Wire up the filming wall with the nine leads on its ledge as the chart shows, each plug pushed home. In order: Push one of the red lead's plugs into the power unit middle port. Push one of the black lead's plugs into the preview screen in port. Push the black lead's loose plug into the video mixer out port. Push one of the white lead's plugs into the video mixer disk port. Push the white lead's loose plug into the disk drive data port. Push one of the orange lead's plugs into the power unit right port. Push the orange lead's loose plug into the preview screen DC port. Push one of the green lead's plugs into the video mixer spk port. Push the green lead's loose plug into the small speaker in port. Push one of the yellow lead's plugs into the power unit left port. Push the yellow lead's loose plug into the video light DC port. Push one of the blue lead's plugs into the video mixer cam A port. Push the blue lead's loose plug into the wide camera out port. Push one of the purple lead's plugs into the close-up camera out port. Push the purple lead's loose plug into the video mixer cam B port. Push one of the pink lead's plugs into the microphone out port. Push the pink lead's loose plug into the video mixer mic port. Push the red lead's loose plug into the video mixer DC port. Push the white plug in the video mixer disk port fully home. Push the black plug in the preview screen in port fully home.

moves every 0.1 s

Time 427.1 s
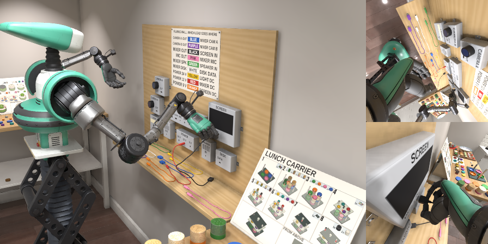C516 R529629630541588524553498415008t518531607i520562609m506545562r490543556l477542551e451620575 L418581734578520440504404473020t515471624i521436625m504435625r488435622l472433609e304578741

Rt503521489i502479486
Rt504523487i503478484
Rt504524485i505477483
hold
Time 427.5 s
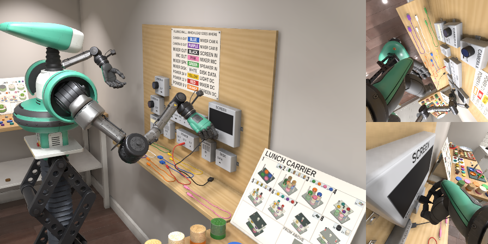C516 R529629630542588524553498415008t518531607i518562609m506545562r490543556l477542551e451620575 L418581734578520440504404473020t515471624i521436625m504435625r488435622l472433609e304578741

Rt503524486
R501500500
hold
hold
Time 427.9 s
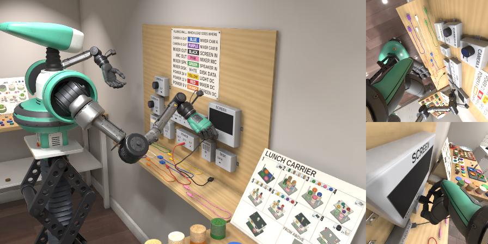C516 R529629630541588524553498415008t518531607i518562609m506545562r490543556l477542551e451620575 L418581734578520440504404473020t515471624i521436625m504435625r488435622l472433609e304578741

hold
hold
hold
hold
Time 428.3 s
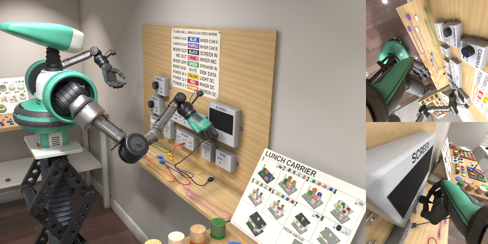C516 R529629630541588524553498415007t518531606i518562609m506545562r490543556l477542551e451620575 L418581734578520440504404473020t515471624i521436625m504435625r488435622l472433609e304578741

hold
hold
hold
hold
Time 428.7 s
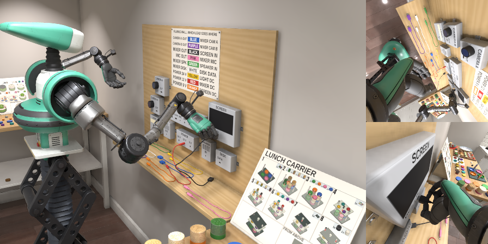C516 R529629630541588524553498415007t518532606i518562609m506545562r490543556l477542551e451620575 L418581734578520440504404473020t515471624i521436625m504435625r488435622l472433609e304578741

hold
R501500501500501500500
R502500502499502499500e503496502
R504500503499503499500e504496504
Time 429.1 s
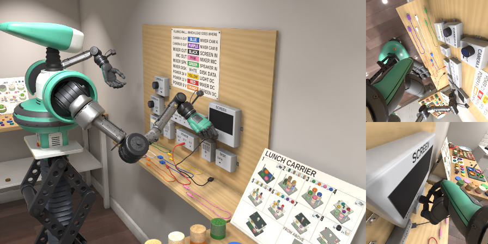C516 R529629630542588523552497415007t518532606i518562609m506545562r490543556l477542551e452619575 L418581734578520440504404473020t515471624i521436625m504435625r488435622l472433609e304578741

R505500503499503499500
R505500504499503499500t504522488i505476483
R506500505498503499500
R507500505
